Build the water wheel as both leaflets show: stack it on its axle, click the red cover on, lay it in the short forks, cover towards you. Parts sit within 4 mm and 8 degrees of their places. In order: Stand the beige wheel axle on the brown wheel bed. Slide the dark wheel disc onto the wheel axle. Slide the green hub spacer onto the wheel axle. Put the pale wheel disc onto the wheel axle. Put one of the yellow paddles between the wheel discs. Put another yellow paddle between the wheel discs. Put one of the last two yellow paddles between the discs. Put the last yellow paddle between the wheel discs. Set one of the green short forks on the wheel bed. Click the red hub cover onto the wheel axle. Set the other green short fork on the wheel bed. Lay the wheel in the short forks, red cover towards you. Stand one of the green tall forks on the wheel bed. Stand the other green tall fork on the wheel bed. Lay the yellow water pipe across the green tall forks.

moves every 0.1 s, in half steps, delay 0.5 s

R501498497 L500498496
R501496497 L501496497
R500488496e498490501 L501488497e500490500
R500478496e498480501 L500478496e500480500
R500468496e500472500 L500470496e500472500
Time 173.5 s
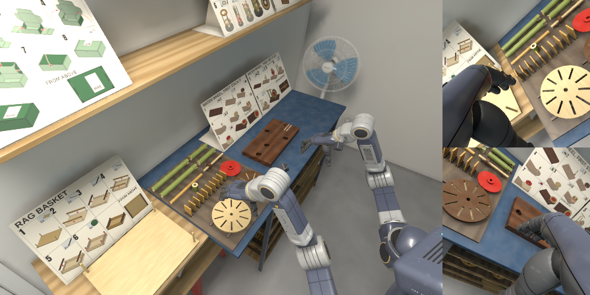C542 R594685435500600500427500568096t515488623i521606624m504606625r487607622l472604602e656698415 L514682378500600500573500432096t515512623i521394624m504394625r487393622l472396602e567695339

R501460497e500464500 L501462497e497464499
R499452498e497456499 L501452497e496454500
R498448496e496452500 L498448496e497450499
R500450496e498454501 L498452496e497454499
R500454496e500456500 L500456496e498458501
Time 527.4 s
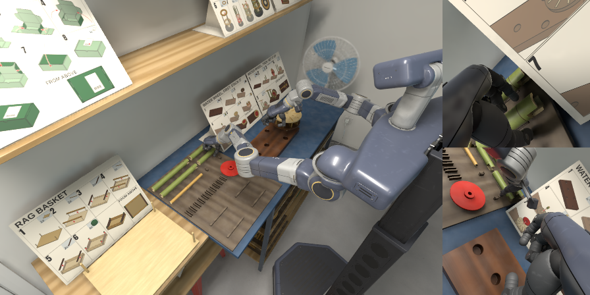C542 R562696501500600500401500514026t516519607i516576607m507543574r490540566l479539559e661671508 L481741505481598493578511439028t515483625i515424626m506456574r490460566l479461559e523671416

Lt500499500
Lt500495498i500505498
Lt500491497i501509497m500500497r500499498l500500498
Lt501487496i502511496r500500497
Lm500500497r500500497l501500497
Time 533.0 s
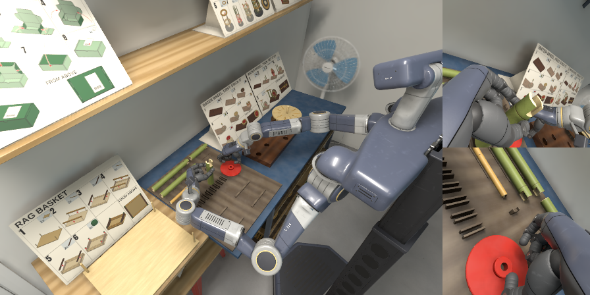C542 R507734476500600500401500514026t516519607i516576607m507543574r490540566l479539559e611676483 L484691429572517567568500427012t515471624i515434625m507455563r490457556l478458551e533696339

hold
hold
R504508498
R504520498
R506532499
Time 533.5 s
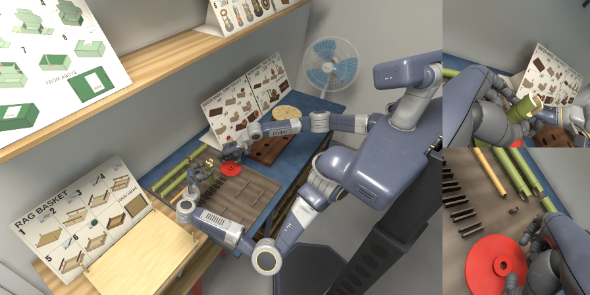C542 R507734476500600500401500514026t516519607i516576607m507543574r490540566l479539559e611676483 L484691430572517567569500427012t515471624i515434625m507455563r490457556l478458551e533696339

R506536499
R504530498
R504520498
R504512498
hold
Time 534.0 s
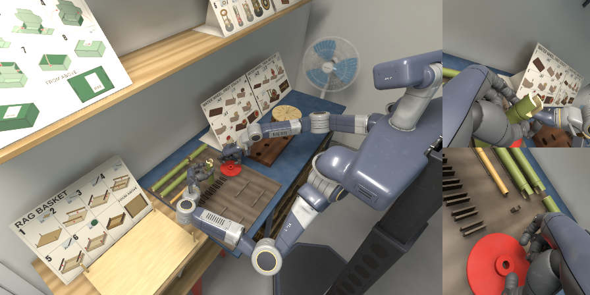C542 R507736476500600500401500514026t516519607i516576607m507543574r490540566l479539559e611677482 L484691430572517567568500427012t515471624i515434625m507455563r490457556l478458551e533696339

Ri500500501
Rt501504500i500496501
Rt501505500
R504502500i501495501
Rt500498500i501495501
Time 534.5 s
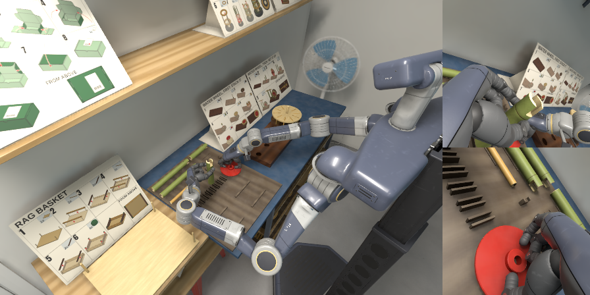C542 R507743476500600500401500514026t516519607i516576607m507543574r490540566l479539559e611680480 L484691430572517567568500427012t515471624i515434625m507455563r490457556l478458551e533696339

Ri501495500
Ri500495500
Ri500495500
Ri500495500
Ri500496501
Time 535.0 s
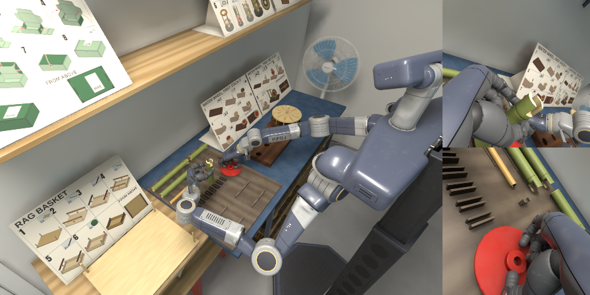C542 R507743476500600500401500514022t516521607i517572607m507543574r490540566l479539559e611680480 L484691430572517567568500427012t515471624i515434625m507455563r490457556l478458551e533696339

Ri500495500
Ri500495500
Ri501495500
Rt500502500i500499500r500500499
Rt500505499i500498499m500500497r500500497l500500498
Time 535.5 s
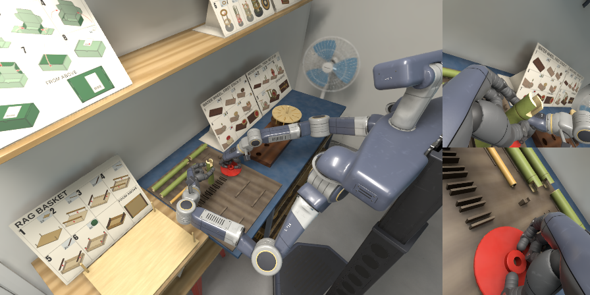C542 R507743476500600500401500514021t516519606i517566607m507543574r490540566l479539559e611680480 L484691430572517567568500427012t515471624i515434625m507455563r490457556l478458551e533696339

hold
Rt501505499i501496499m500500497r500500497l500500497
Rt500503499i501495498m500500497r500500497
Rm500500497r500500497l501501498
Rm500500497r500500497l501501498
